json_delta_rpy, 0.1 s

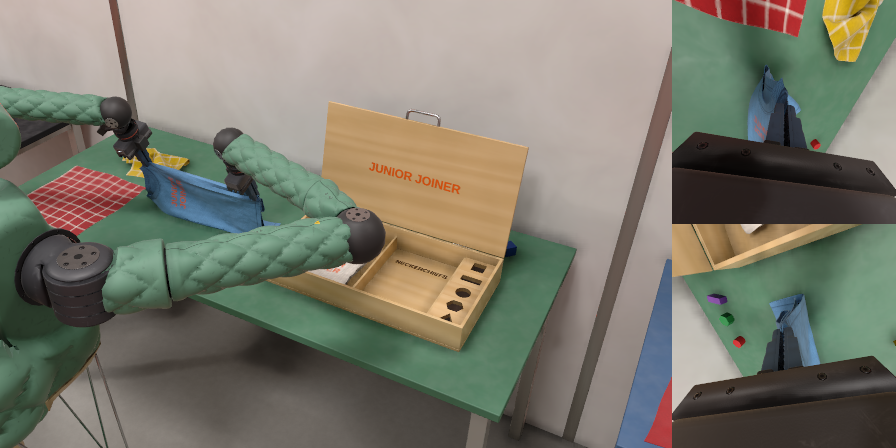R 735 -124 166, 38 2 -92, -92 -4 -39, 3. L 717 271 166, 38 2 -92, 92 4 38, 3. Base. Camera -528 -1178 1172, 70 44 -56, 53 -85 0

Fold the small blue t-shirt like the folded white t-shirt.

{"right": {"position": {"x": -8.7, "y": -0.1, "z": -10.2}, "rotation": {"roll": -0.1, "pitch": -0.4, "yaw": -0.1}}, "left": {"position": {"x": -9.6, "y": -0.8, "z": -10.2}, "rotation": {"roll": 0.1, "pitch": -0.7, "yaw": 0.0}}}
